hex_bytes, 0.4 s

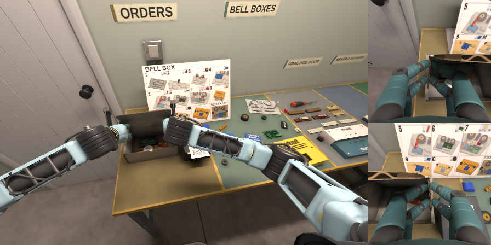R -44 439 414, -13 66 74, 98 0 18, 0, tips 18 -8 130, 19 7 131, -19 10 130, -19 -4 129. L -246 438 375, -14 67 73, 98 0 19, 0, tips 18 7 130, 19 -7 130, -19 -9 131, -19 4 130. Base. Head -10 46. Camera 1452, 0 72 70, 100 0 0

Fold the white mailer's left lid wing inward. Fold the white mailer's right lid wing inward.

7B68097FB8268A77CEC288016F181B8009778238009318268006A28327B47F87FD8008AF81FFFF800800800800800800800800800800800800800800800800800
